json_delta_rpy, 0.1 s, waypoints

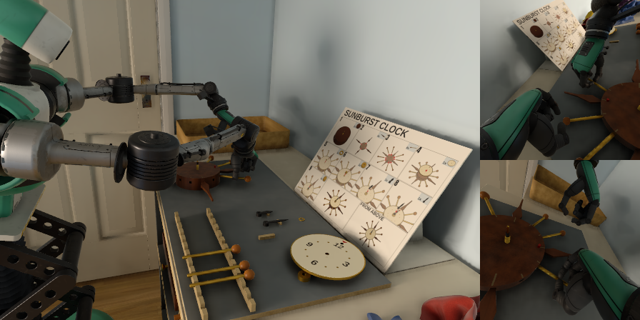R 631 44 30, -10 3 -99, 45 89 -2, 0, tips 18 37 106, 19 53 108, 7 45 62, -10 43 56, -22 42 51. L 650 199 84, -17 -19 -97, -76 65 1, 7, tips 17 -31 107, 18 -63 108, 7 -44 74, -10 -40 66, -21 -39 60. Base. Camera 331 -892 457, 30 89 -34, 95 -31 3

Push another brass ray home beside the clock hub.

{"right": {"position": {"x": -2.9, "y": 1.9, "z": 0.0}, "rotation": {"roll": 0.4, "pitch": 0.0, "yaw": -0.9}, "grip": 0.01, "thumb": {"thumb_x": -0.2, "thumb_y": 3.6, "thumb_z": -1.9}, "index": {"index_x": 0.9, "index_y": -4.9, "index_z": -3.6}, "middle": {"middle_x": 0.0, "middle_y": -0.8, "middle_z": 0.5}, "ring": {"ring_x": -0.1, "ring_y": 0.2, "ring_z": -0.1}, "little": {"little_x": 0.4, "little_y": 0.0, "little_z": -0.1}}, "left": {"position": {"x": 0.0, "y": 0.0, "z": -0.2}, "rotation": {"roll": 0.1, "pitch": -0.4, "yaw": 0.6}, "thumb": {"thumb_x": 0.0, "thumb_y": -0.1, "thumb_z": 0.0}, "index": {"index_x": 0.5, "index_y": 0.6, "index_z": -0.1}, "middle": {"middle_x": 0.0, "middle_y": -0.2, "middle_z": -0.6}, "ring": {"ring_x": 0.0, "ring_y": 0.1, "ring_z": -0.2}, "little": {"little_x": 0.3, "little_y": 0.0, "little_z": 0.1}}, "base": {"forward": 0.0, "left": -0.7, "turn_left": 0.0}}
